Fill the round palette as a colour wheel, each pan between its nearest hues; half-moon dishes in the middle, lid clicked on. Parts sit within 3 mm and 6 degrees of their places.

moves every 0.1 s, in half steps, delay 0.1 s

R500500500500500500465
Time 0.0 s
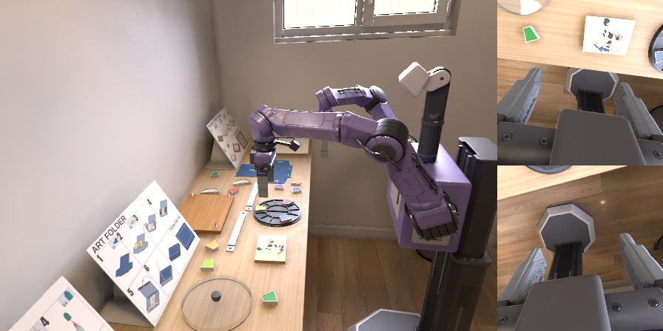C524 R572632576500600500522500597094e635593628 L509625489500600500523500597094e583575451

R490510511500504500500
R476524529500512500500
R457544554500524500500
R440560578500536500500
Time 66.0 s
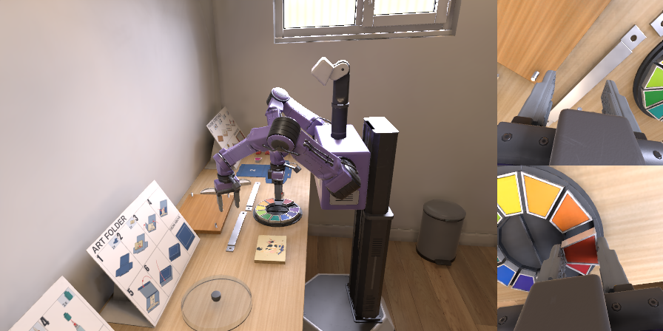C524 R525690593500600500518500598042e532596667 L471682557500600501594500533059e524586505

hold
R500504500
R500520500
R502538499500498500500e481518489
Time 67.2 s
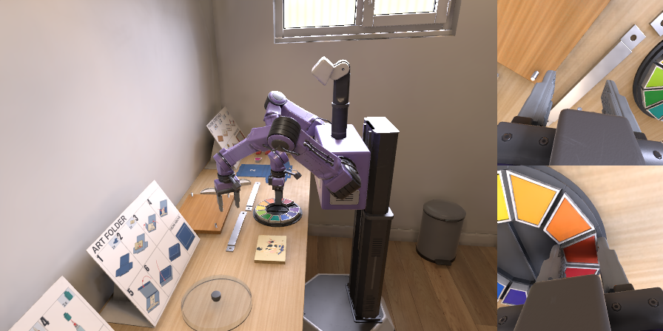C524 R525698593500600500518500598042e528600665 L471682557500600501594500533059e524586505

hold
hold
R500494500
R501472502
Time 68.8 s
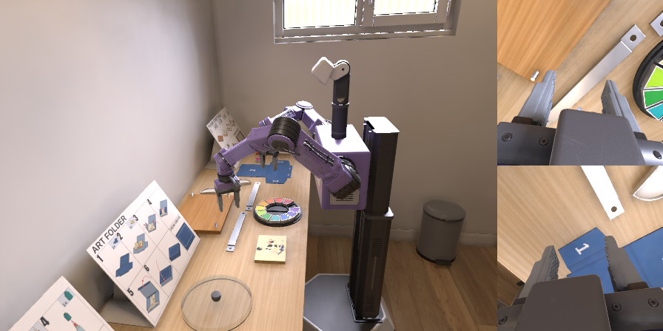C524 R516678648500600498408500539060e573628711 L471682557500600501594500533059e524586505

R477502642504390503500
R478502644503390501500
R477502646503390501500
R476502649503392501500
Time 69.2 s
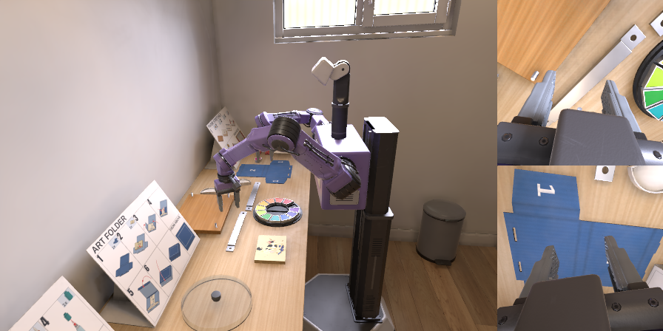C524 R512678674500600499404499471060e586637712 L471682557500600501594500533059e524586505

R476502649503394501500
R477502651503400501500
R476506649503406501500
R477520646503416501500
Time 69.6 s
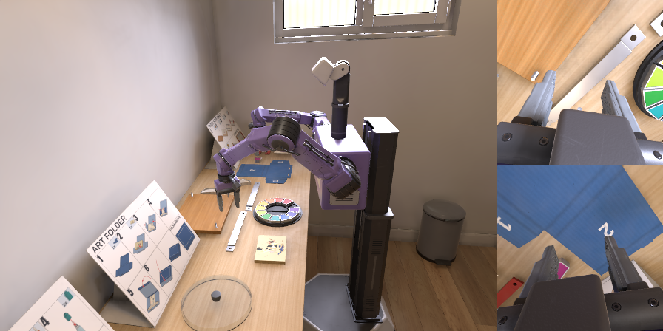C524 R507679701500600498440499420060e589639712 L471682557500600501594500533059e524586505

R478534635503428501500
R483548599503446501500
R491552560504464503500
R497538526504480503500
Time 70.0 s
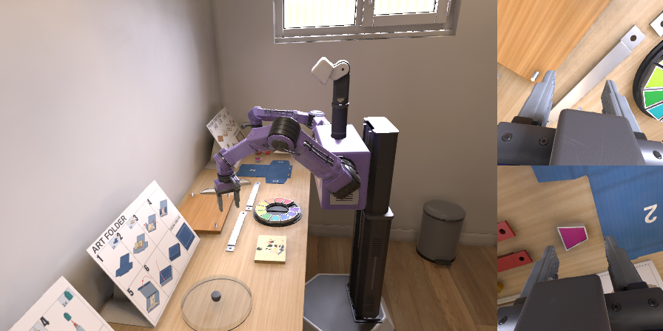C524 R504686720500600498474499403060e587638712 L471682557500600501594500533059e524586505

hold
hold
hold
R499526498502500499500
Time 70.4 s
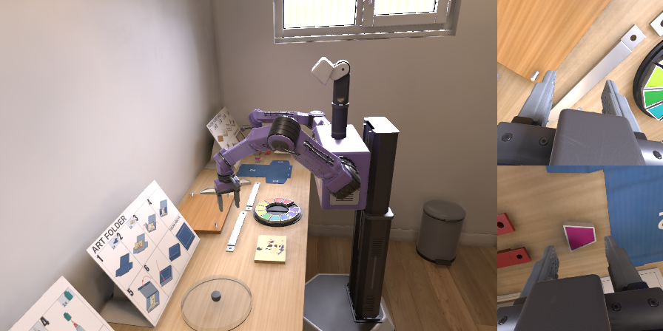C524 R504689721500600499478499403060e588639712 L471682557500600501594500533059e524586505

R499550498
R499560498
R499550498
R500530500
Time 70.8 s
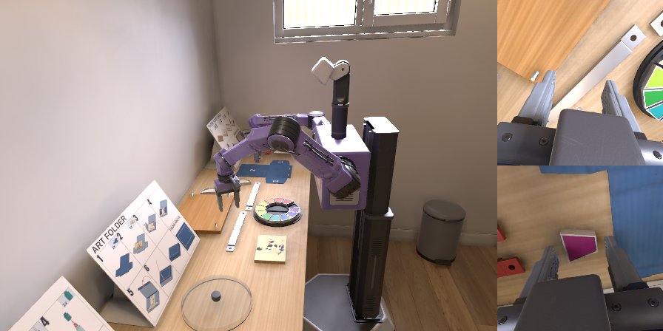C524 R504697721500600500478500402060e587639712 L471682557500600501594500533059e524586505

hold
R500502500
hold
hold
R500500500500500500460
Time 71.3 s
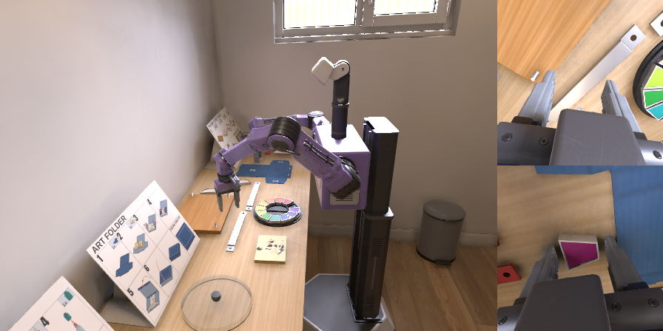C524 R504699721500600500478500402060e587639712 L471682557500600501594500533059e524586505

R500498500500500500460
R500498500500500500460
R500498500500500500490
R499484498500500500490
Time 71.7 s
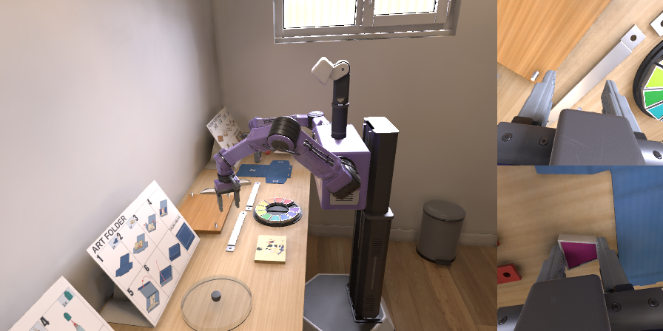C524 R504699721500600500478500402042e587639712 L471682557500600501594500533059e524586505

R501454497500500500490
R500418487500504500500
R498388468500510500500
R496390431499516498500
